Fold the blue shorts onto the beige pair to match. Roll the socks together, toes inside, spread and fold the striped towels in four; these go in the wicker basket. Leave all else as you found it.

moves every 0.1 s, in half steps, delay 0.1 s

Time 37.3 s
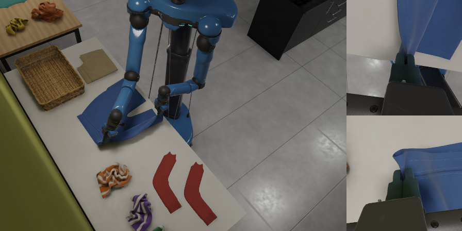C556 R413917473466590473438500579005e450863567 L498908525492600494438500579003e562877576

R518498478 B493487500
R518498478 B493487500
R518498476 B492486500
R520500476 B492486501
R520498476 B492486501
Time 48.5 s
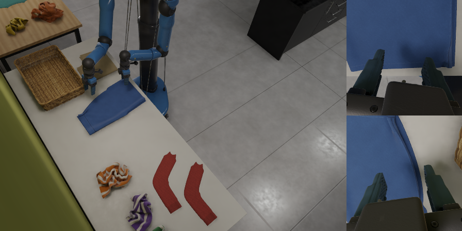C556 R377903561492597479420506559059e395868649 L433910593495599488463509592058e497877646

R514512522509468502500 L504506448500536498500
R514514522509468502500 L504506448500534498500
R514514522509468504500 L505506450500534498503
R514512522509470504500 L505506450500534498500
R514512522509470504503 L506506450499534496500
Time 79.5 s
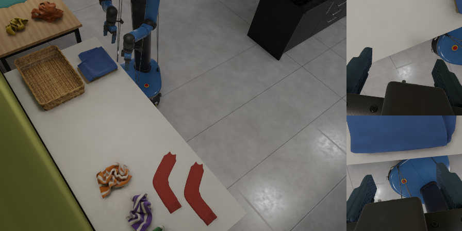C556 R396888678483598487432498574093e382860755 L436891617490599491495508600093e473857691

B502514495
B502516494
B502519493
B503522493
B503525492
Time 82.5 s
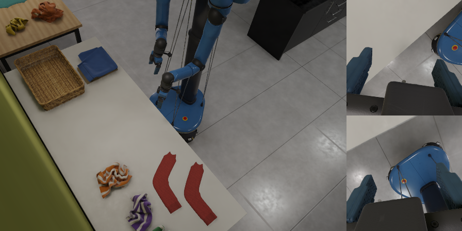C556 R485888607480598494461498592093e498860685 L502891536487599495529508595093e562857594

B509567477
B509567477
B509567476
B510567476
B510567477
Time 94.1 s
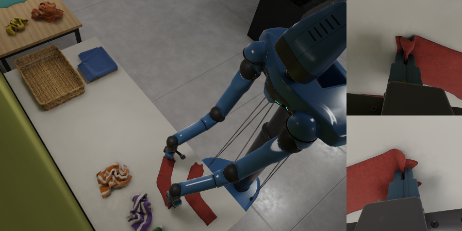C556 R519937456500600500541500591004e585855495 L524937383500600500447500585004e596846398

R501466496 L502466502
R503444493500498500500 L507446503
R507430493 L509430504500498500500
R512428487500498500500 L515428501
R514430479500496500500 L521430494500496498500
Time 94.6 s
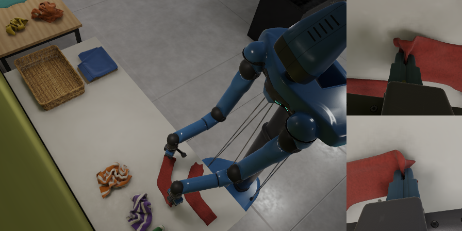C556 R520926455500600500540501592004e588856496 L525925383499600500446500584004e603850399

R519438470502496498500 L531438482500494498500
R525446462502496498500 L539446472
R533454459500494500500 L546454466502496500500
R537460458500494500500 L552460465500494500500
R546474463500494500500 L561474466500494498500
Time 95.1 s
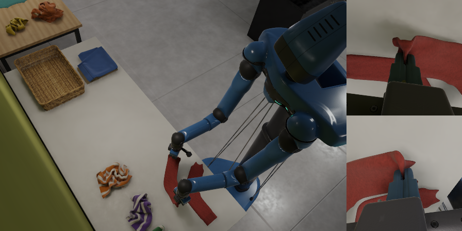C556 R526909446500600500536500593004e590856494 L535909378500600500443500582004e612854399

R554488465500496500500 L565488469500494498500
R559500466500496498500 L568500470
R559506468500496498500 L568508470500496500500
R550508476500496500500 L556508475
R535506483 L540506484500498498500
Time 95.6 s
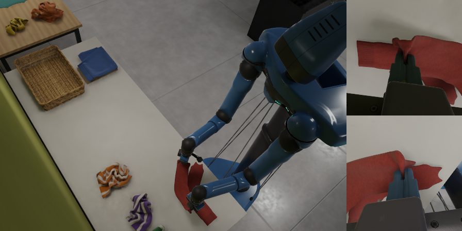C556 R540906436500600500532500595004e595857493 L552906369500600500439500580004e626858400

R517502491 L521504492
R504500497
hold
hold
hold
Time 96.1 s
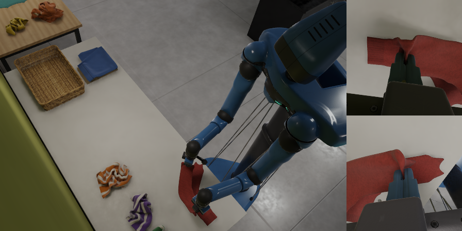C556 R545907434500600500531500595004e597857494 L558907367500600500439500579004e629858400

hold
hold
R502498500
hold
hold
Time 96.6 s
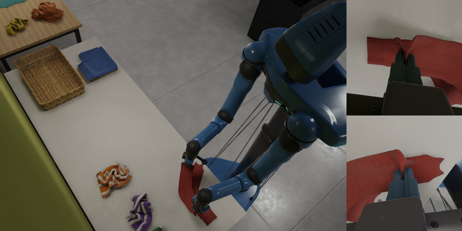C556 R545907434500600500531500595004e597857494 L558907367500600500439500579004e629858400

R506508501 L506508501
R513518504 L513518502
R519530504 L519528504
R525538505 L525536505
R527540505 L527540505
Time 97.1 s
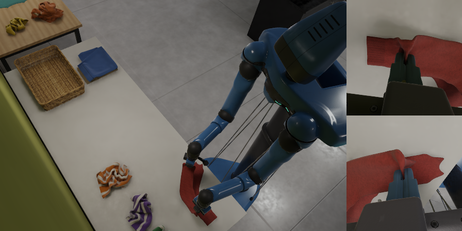C556 R549912434500600500531500595004e599858495 L561912367500600500439500579004e632859402

R525538505 L525540505
R525540505 L525538503
R525540505 L525538503
R527540505 L525540505
R527540505 L527540505
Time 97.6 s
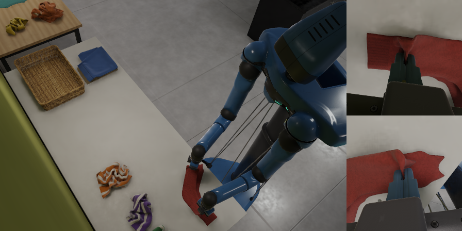C556 R556923436500600500531500595004e603859499 L568923368501600500439500579004e638860404

R526538507 L527538505
R524538508 L527536505
R519532504 L521528502
R515522503 L515520501
R509510502 L509512502
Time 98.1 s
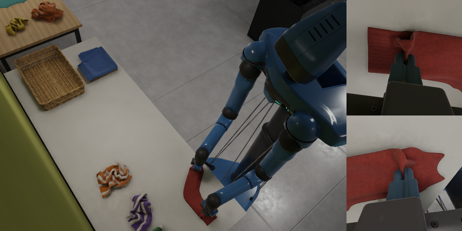C556 R562933437500600500531500595004e606859502 L575933369500600500439500579004e643860407

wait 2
R500500500
R500500500500500500510 L500498500500500500510
R501500504500500500508 L503500495500500500508
R504500509500500500520 L507500493500500500520
R506502511 L511500492
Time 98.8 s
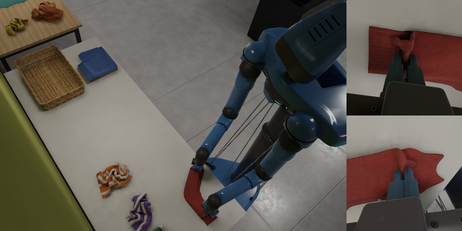C556 R563934438500600500531500595004e607859503 L576934369500600500439500579014e644860407

R506502511500498500529 L511502492500500500523
R506500511 L509502492
R504500511500500500523 L508502490500500500537
R504502511 L508500490
R504502511 L509498492500500500511
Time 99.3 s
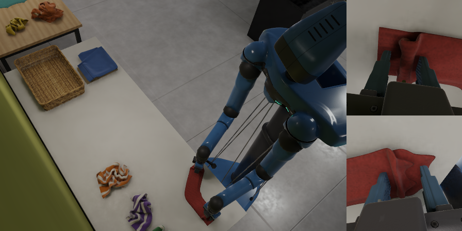C556 R565935441500600500531500595047e608860506 L578934366500600500439500579048e644860408

R503498507 L507484497
R501496504500500500497 L504466499498500500505
R501494504 L502450502
R501492504 L501438504498504500503
R500494502 L500440508497512505500
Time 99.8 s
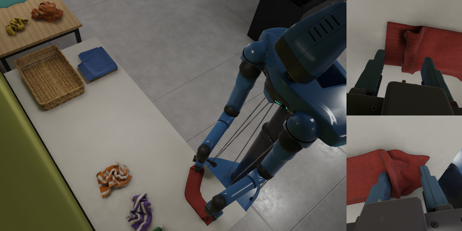C556 R565934443500600500531500595047e610860507 L580925366500600499439500579060e646860409

R500496502 L498450511493520507500
R500496502 L498456511491524508500
R500496502 L496456511491524508505
R500496502 L498456513491524508500
L496458513491524508500
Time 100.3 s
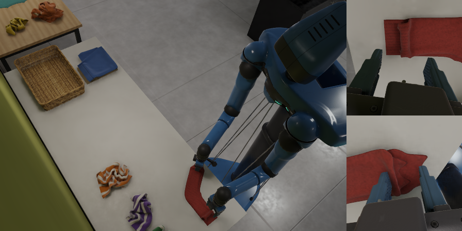C556 R565933443500600500531500595044e610860508 L579912369492599493456503590065e652859412

R500498502 L498466511493520505500
L497476507494514503500
L499488504496508503500
hold
hold
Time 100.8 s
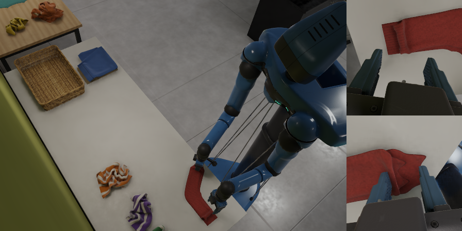C556 R565932444500600500531500595044e610860508 L578905371486598489469506595065e656859414

hold
hold
hold
L500500498
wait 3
R499500496498500500503
R497498493494500501504
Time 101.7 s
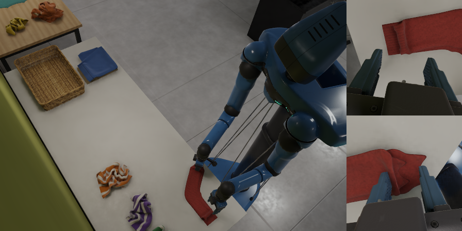C556 R565932443500600500531500595044e610860508 L578905370486598489469506595065e656859414

R496498491494500501500
R496500491496500501500
R498506492
R500512498498500500500
R500514500
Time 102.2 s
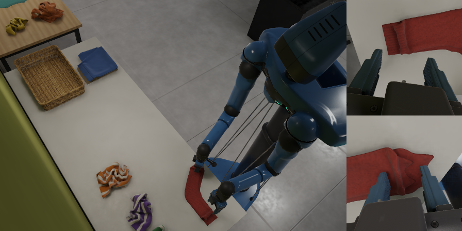C556 R564933441499600496531504595048e610860508 L578905371486598489469506595065e656859414

R500514502
R500512500
R500512500
hold
hold
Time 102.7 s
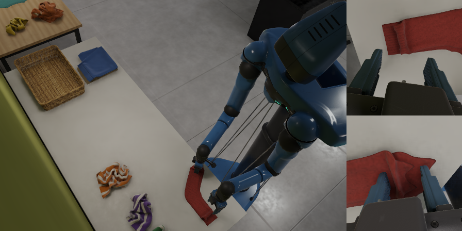C556 R564937441499600496531504595048e610860508 L578905371486598489469506595065e656859414

hold
R500502500500500500493 L498500500
hold
hold
hold
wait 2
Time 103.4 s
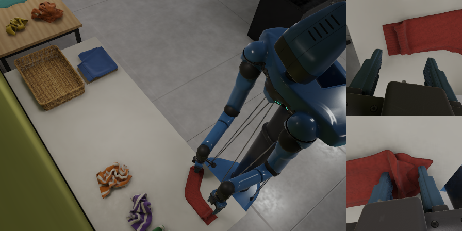C556 R564937441499600495531505595041e610860508 L578905371486598489469506595065e656859414

R500502502500500500492
hold
hold
R500502500502500500500
R500502500502500500493
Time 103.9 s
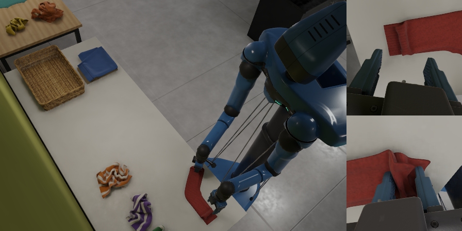C556 R564937441499600495531505595033e610860508 L578905371486598489469506595065e656859414

hold
hold
hold
R502502502500500500493
hold
R500502502
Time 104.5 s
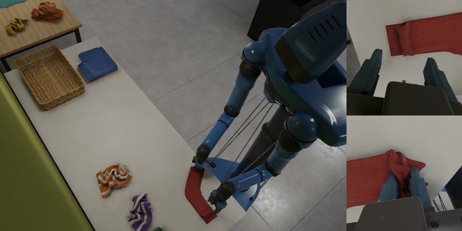C556 R564936441499600495531505595020e609860507 L578905371486598489469506595065e656859414

hold
R500502502502500500493
hold
R502502500 L500500500
hold
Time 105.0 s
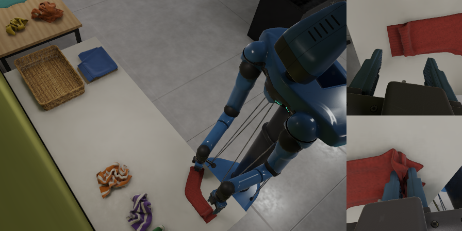C556 R564936441499600496531504595014e609860507 L578905371486598489469506595065e656859414

R500502502500500500495
hold
R500502500
hold
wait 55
L496500503502498502500
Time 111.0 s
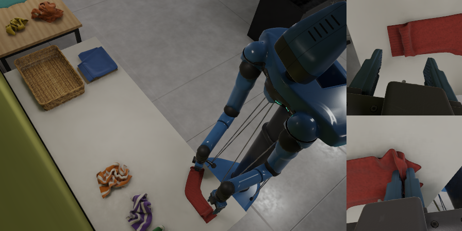C556 R564936440499600496531505595008e609860507 L578905371486598489469506595065e656859414

L489500508505496507500
L480500514508492511500
L474498521511490514500
L467496529514486518500
L462492534519482523500
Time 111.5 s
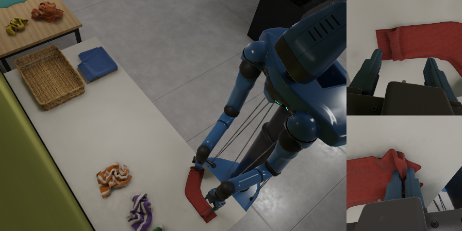C556 R564936440499600496531505595008e609860507 L573905375478597495462496593065e656859414

L455488541523478526500
L450484546530476527500
L447478551536472530500
L446468555543468530500
L444458558551466531500
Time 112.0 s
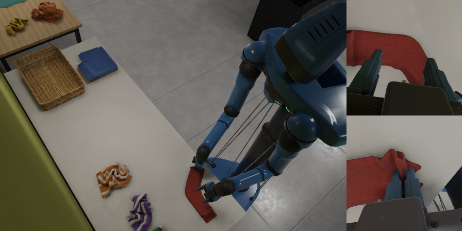C556 R564936440499600496531505595008e609860507 L560900387453588512447461575065e658858415

L444448558559462529500
L446438557565460528500
L449428553572460527500
L454420548580460525500
L459412539588460522500
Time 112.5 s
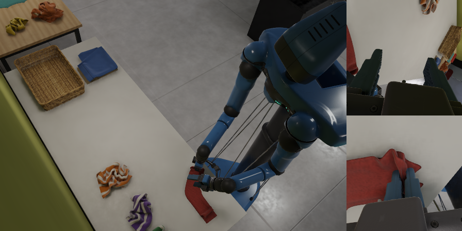C556 R564936440499600496531505595008e609860507 L545884402425557534445418515065e661858415

L464406525595462518500
L472404514601464515500
L482408500606468512500
L487412486610472509500
L492418471614474508500
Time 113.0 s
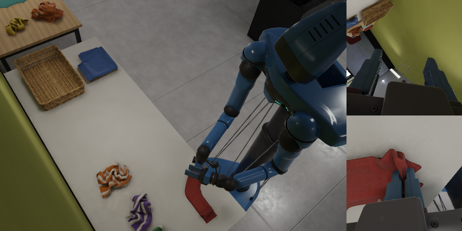C556 R564936440499600496531505595008e609860507 L538858407407510536465443425065e665857416

L498430460615478506500
L503442451617482506500
L505456444617484506500
L509474441615488504500
L511488441613490504500
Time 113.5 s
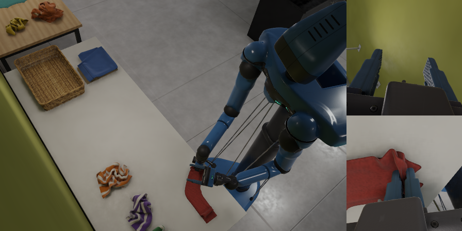C556 R564936440499600496531505595008e609860507 L538842394403479509482544412065e669856417

L513502440611490505500
L514514444605492504500
L513526451601494505500
L512532459597492506500
L512538465591492505500
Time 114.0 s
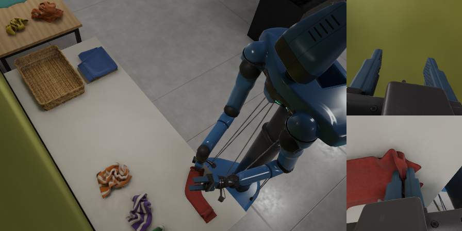C556 R564936440499600496531505595008e609860507 L541846379404481479483598491065e673854418

L511542473582494504500
L512544479576494503500
L511542486568494503500
L509538492560494503500
L507534497551494500500
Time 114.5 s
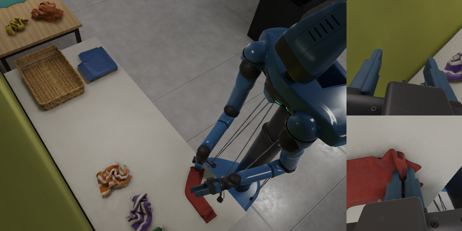C556 R564936440499600496531505595008e609860507 L545858373406499467479578559065e676853418

L506530499543496500500
L506524501535496501500
L504520501527496501500
L502512502516498499500
L500506502508500498500
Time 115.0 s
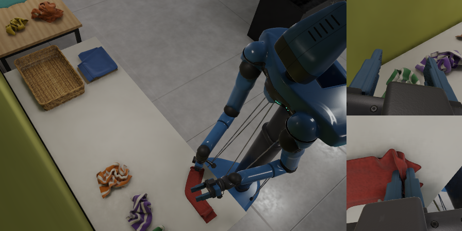C556 R564936440499600496531505595008e609860507 L546865373407511465475553581065e677853418

hold
L500500500
hold
hold
R495488497
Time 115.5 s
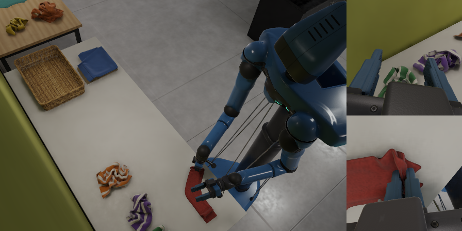C556 R564936440499600496531505595008e609860507 L546865374407512465476551582065e677853418

R488472492498498500500
R483456487494498499500
R480444481492496500500
R478440480492496502500
R476440482492496502500
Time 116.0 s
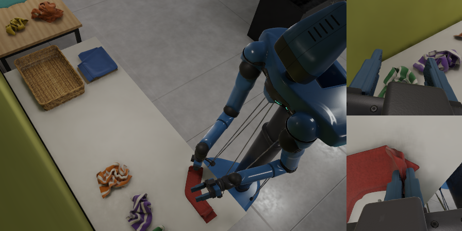C556 R560926437499600491528509595008e609860506 L546865374407512465476551582065e677853418

R474440483492496500500
R472442481492496500500
R469444479492496502500
R468444480492496502500
R464446481490494500500
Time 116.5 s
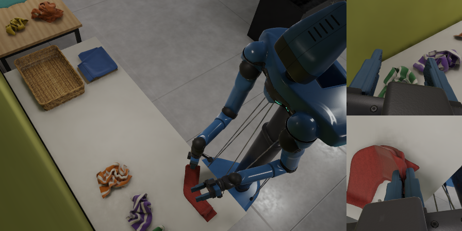C556 R552909432498598483525517595008e606859503 L546865374407512465476551582065e677853418

R462448481488494500500 L499498504
R462448481488496500500 L494498520500506500500
R461448479490496500500 L489500537498510500500
R461450479490494500500 L488500545498512500500
R459448479490494500500 L488500545500514500500
